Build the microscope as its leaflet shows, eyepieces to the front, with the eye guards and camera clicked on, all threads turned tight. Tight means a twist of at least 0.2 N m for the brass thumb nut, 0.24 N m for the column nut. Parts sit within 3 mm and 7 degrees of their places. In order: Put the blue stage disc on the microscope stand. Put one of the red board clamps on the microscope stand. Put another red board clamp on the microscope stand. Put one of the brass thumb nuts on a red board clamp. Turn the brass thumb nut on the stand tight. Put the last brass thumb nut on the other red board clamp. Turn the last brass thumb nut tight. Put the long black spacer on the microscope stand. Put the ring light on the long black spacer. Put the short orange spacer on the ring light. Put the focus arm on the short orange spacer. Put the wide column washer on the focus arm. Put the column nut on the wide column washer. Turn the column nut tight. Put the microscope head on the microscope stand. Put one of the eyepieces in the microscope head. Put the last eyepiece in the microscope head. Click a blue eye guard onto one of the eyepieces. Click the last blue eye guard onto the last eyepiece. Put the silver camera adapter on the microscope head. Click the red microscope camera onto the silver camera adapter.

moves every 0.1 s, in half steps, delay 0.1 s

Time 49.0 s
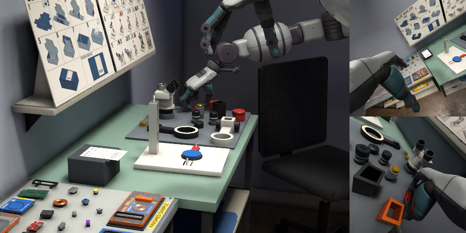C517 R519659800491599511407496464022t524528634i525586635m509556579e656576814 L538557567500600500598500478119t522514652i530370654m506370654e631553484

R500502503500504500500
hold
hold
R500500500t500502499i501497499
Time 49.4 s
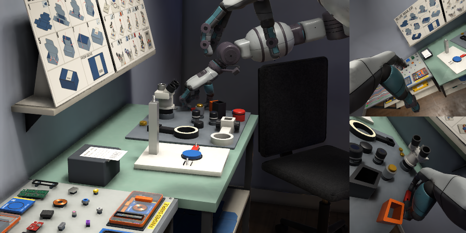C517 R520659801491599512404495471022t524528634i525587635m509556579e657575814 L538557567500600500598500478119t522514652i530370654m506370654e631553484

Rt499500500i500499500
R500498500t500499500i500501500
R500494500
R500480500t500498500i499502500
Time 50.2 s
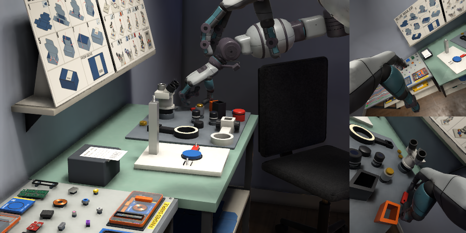C517 R520654802491599512404495471029t524524635i524592637m509555584e658573815 L538557567500600500598500478119t522514652i530370654m506370654e631553484

Rt499499501m500499506
R500500500501496498500t501503495i501498497m500499505
R502500501500480497500t501507495i501495496
R502498501497462498500t501510496i501492496
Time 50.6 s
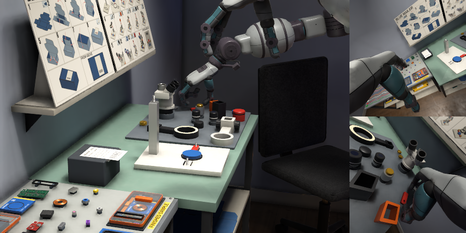C517 R520654801492599512405496470033t523521637i524595639m509555592e657573815 L537557567500600500598500478119t522514652i530370654m506370654e631553484

R500500503494448498500t500510498i501490498e484534488
R502502501494440498500t500499499i500499499
R502502501494434495500t500493501i500499500
R502500501494432495500t500496500i500497500
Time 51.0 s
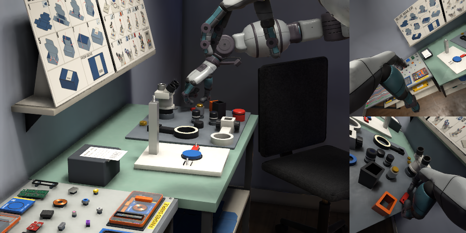C517 R520654801490599507419496441018t524531633i525586635m509554593e654578813 L538557567500600500598500478119t522514652i530370654m506370654e631553484

R498498499495432494500t500503500
R500502500497432493500
R498500499497432493500t500505500i500499500
R500502500499434492500t500504500
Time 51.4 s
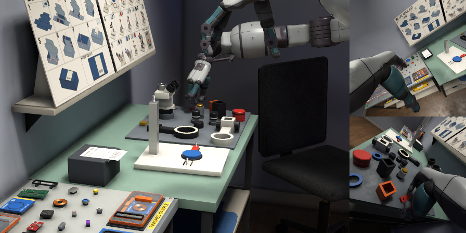C517 R521654801491600499456495411019t524529633i526583635m509554593e640583806 L538557567500600500598500478119t522514652i530370654m506370654e631553484

R497500500501434491500t501500500e385488430
R499500502503432490500t500500499i500498499m500500499
R500500500503436492500t500499500i500500501m500500501
R500508497503446492500i500499500m500500501
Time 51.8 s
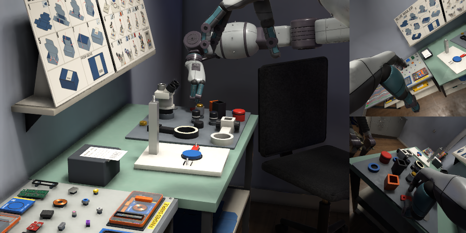C517 R521654801496600494501494400016t524531633i526582635m509554593e619583793 L538557567500600500598500478119t522514652i530370654m506370654e631552484

R500510500505462494500t500503499i500498499m500500498
R500504500505480494500t500502500i500501500m500500499
hold
Rm500500501
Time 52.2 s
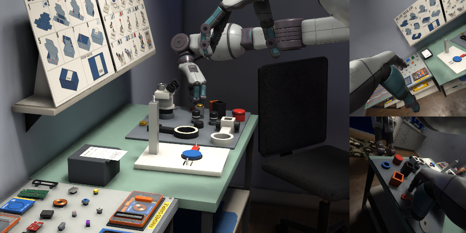C517 R521656800500600494529494404014t524533633i526581635m509554592e603581778 L537557567501600500598499478119t522514652i530370654m506370654e631552484

hold
R500502500
R500506500
R501510498503498500500
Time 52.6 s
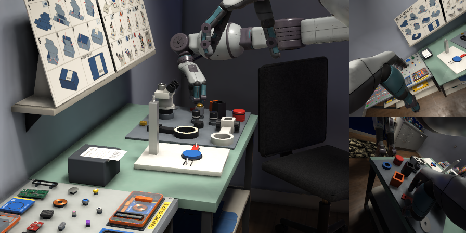C517 R521655801502600495529495404015t524533633i526583635m509554593e602581777 L538557567500600500598500478119t522514652i530370654m506370654e631552484

R501512498
R502512501
R500512500
R500512500
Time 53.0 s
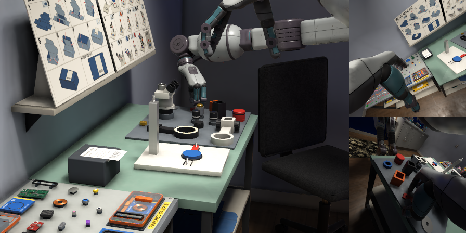C517 R522658801502600496530496405015t524533633i526583635m509554593e602582777 L538557567500600500598500478119t522514652i530370654m506370654e631552484

R500512500
R500512500
R500512500
R500512500
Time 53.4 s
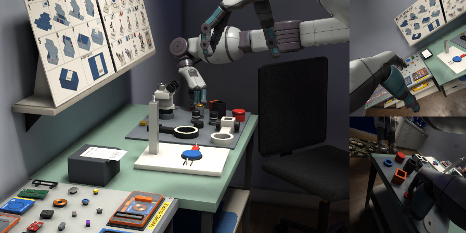C517 R522660801502600496530496405015t524533633i526583635m509554593e601583775 L538557567500600500598500478119t522514652i530370654m506370654e631552484

R500500500
hold
hold
hold
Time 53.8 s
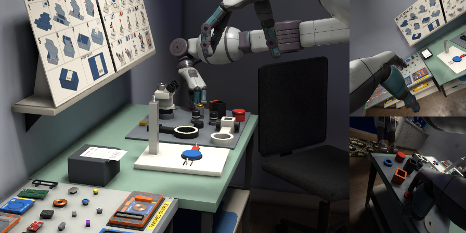C517 R522660801502600497530496405015t524533633i526583635m509554593e600583774 L538557567500600500598500478119t522514652i530370654m506370654e631552484

hold
Ri500499500
Rt500501500i500498500
Rt500505500i501495500
Ri501495500
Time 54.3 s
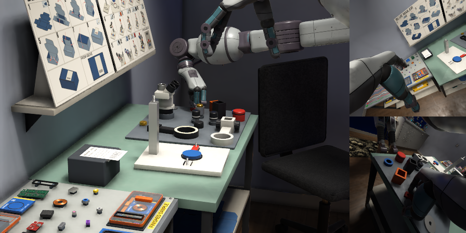C517 R522660801502600497530496405013t524534633i526582635m509554593e600583774 L538557567500600500598500478119t522514652i530370654m506370654e631552484

Ri501495500
Ri500495500
Rt500501500i500495500
Rt500502500i500495500
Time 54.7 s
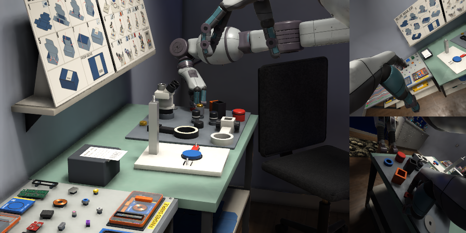C517 R522660801502600497530496405006t524538633i527575635m509554593e600583774 L538557567500600500598500478119t522514652i530370654m506370654e631552484

Rt500499500i500499500
R499502502t500501499i500498499m500500498
Rt500503498i500498498m500499496
hold
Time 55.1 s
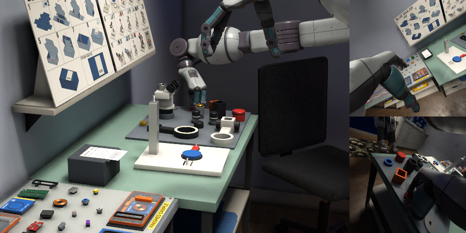C517 R521661801502600496530496405005t524538633i527573635m509554591e600583774 L538557567500600500598500478119t522514652i530370654m506370654e631552484

Rt501505499i501496499m500500496
Rm500500496
Rm500500496
Rm500500496
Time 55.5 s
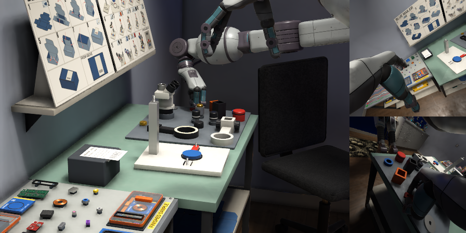C517 R521660801502600496530496405003t524539633i527573635m509554586e600583773 L538557567500600500598500478119t522514652i530370654m506370654e631552484

R500500500m500500496
R500486500
R500468500m500501497
R502444497500506500500
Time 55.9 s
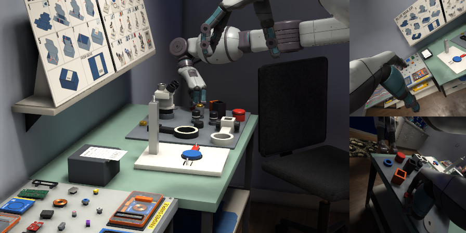C517 R521659801502600497530496405003t524539633i527573636m509554582e600583774 L537557567500600500598499478119t522514652i530370654m506370654e631552484

R505430486500514500500
R505422466499524502500m500501498
R502420442499530502500e584484578
R500428414497538500500e583486570
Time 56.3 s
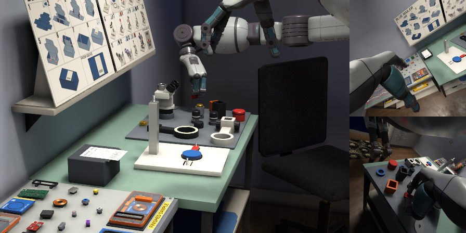C517 R522645796501600497519497402004t524539633i527573636m509555579e612579788 L538557567500600500598500478119t522514652i530370654m506370654e631552484

R497440387497546500500e580494560
R494456368497552500500e575502549
R493470359496556502500e565504540
R491484355496560502500e552502530
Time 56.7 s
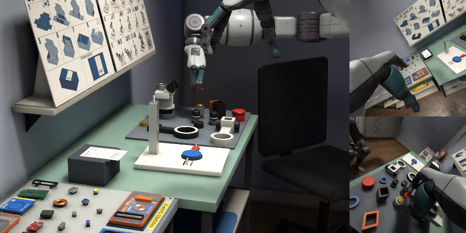C517 R521633773501600498486498401004t524539633i527573636m509556578e628577800 L538557567500600500598500478119t522514652i530370654m506370654e631552484

R491492355496564502500
R491500358496564502500
R490504367496562502500
R489508371498558503500e497492500
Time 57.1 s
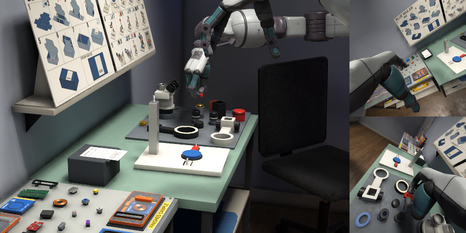C517 R519632745500600498446498416004t524539633i527573636m509556578e636577805 L538557567501600500598499478119t522514652i530370654m506370654e631552484

R489510379498554503500e483490493
R490510384498552503500e474516481
R489514381498554503500e464562464
R488518376500556503500e453602442
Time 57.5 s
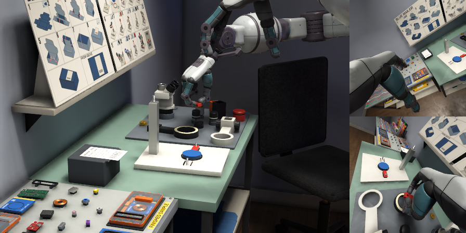C517 R517634721499600497418497442004t524539633i527573636m509556578e632577803 L538557567500600500598500478119t522514652i530370654m506370654e631552484

R485520366500558503500e436598424
R482520361500560503500e419574410
R482524357500560503500e409558397
R484528355500556503500e403556378
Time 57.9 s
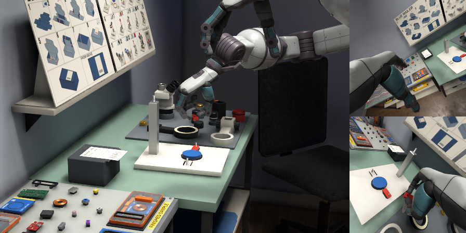C517 R514638695498600498402497479004t524539633i527573636m509556578e620594789 L538557567500600500598499478119t522514652i530370654m506370654e631552484

R484530358503552502500e407552369
R483530362503546502500e413544364
R484528372502536501500e429536370
R485526391502526501500e446526387
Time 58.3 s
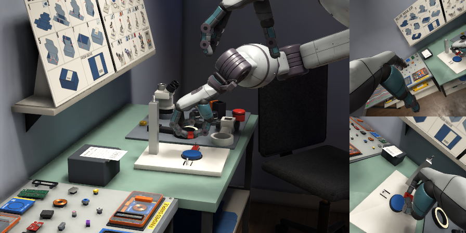C517 R511644667496600499401497514004t524539633i527573636m509556578e602604765 L537557567501600500598499478119t522514652i530370654m506370654e631553484

R488526417502514501500e463518414
R491530447e481514447
R496526475
R497512490
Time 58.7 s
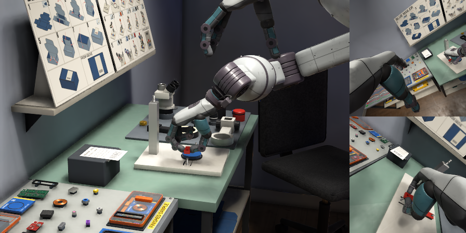C517 R509649652497600500403497522004t524539633i527573636m509556578e594609747 L537557567500600500598499478119t522514652i530370654m506370654e631552484

hold
hold
hold
R503502500500502500500
R504504501502504501500
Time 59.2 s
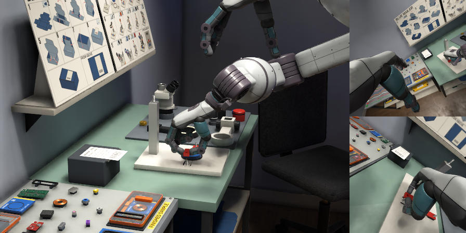C517 R508650652496600500403496522004t524539633i527573636m509556578e594609745 L538557567500600500598500478119t522514652i530370654m506370654e632552484

R504506501502504501500
R503508500502504501500
R502510501
R500512500
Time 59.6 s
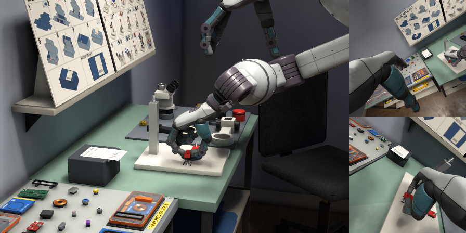C517 R509652652495600501403495525004t524539633i527573636m509556578e594610745 L538557567500600500598500478119t522514652i530370654m506370654e632552484

R500512500
R501512498
R500510500
R500510500
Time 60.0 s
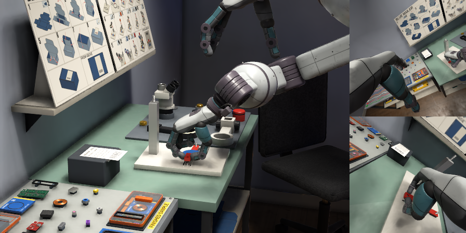C517 R509654652495600501403495525004t524539633i527573636m509556578e595611745 L538557567500600500598500478119t522514652i530370654m506370654e632552484

R500512500
R500512500
R500512500
R500512500
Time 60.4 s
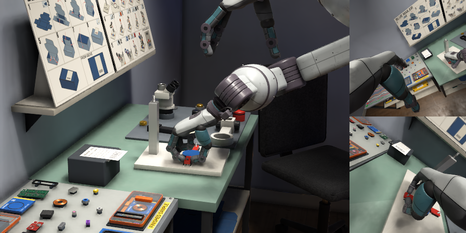C517 R509656652495600501403495525004t524539633i527573636m509556578e596613744 L538557567500600500598500478119t522514652i530370654m506370654e632552484

hold
R500500500
hold
hold
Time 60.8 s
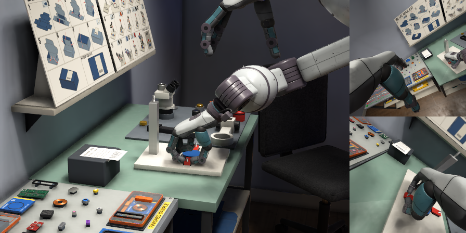C517 R509657652495600501403495525004t524539633i527573636m509556578e596613744 L538557567500600500598500478119t522514652i530370654m506370654e632552484

hold
hold
hold
R500500500t501503499
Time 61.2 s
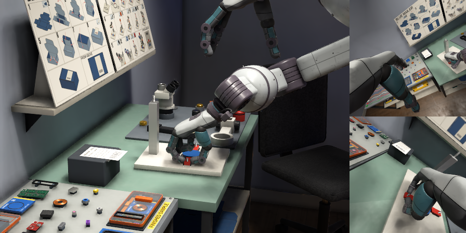C517 R509657652495600501403495525004t524539633i527573636m509556578e596613744 L538557567500600500598500478119t522514652i530370654m506370654e632552484

R500498500t500501500i500499500
R500496500t500499500i500501500
R500494500
R500488500t500499500
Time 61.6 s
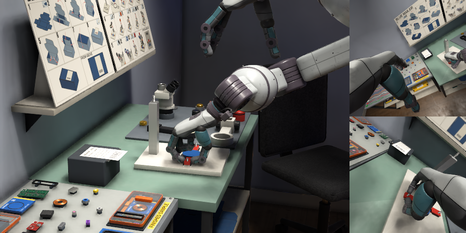C517 R509657652495600501403495525006t524538633i527574636m509556578e596613744 L538557567500600500598500478119t522514652i530370654m506370654e632552484

R500482500t500499500i500501500
R500472500t500496500i499506500m500499506
R500468500t500494500i499509500m500498509
R500476500t500496500m500499510
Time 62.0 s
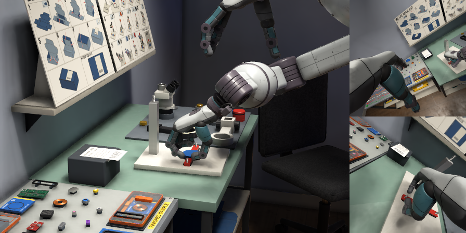C517 R509652652495600501403495525010t524536633i527578636m509555582e595612744 L538557567500600500598500478119t522514652i530370654m506370654e632552484

Rt500499500m500500507
Rm500501505
Rm500500503
Rm500500502
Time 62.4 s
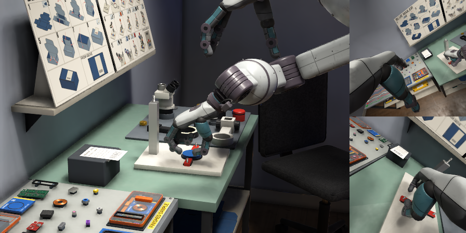C517 R509650652495600501403495525014t524534633i526583636m509554591e595611744 L538557567500600500598500478119t522514652i530370654m506370654e632552484

Rt500497505i498505506
Rt500484515i496519516
Rt500471519i496535517
Rt499463513i498534509
Rt499470504i500524500
